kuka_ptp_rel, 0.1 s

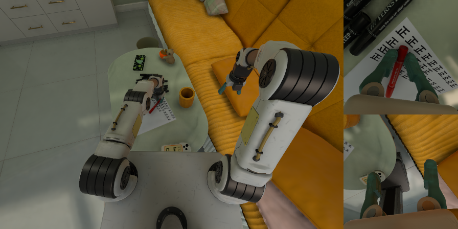R joints 13 23 0 107 0 50 -12, 452 -264 746, 0 0 -100, 0 -100 0, 72. L joints -8 93 4 35 -5 52 -20, 590 93 469, 0 0 -100, -52 -86 0, 12. Torso joints 429. Camera 9 1 1313, 49 1 -87, 2 -100 0

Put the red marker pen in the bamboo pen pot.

L: PTP_REL {A1 0.18, A2 -2.43, A3 -0.02, A4 2.95, A5 -0.01, A6 -0.52, A7 0.02}
L: GRIP(0.0)
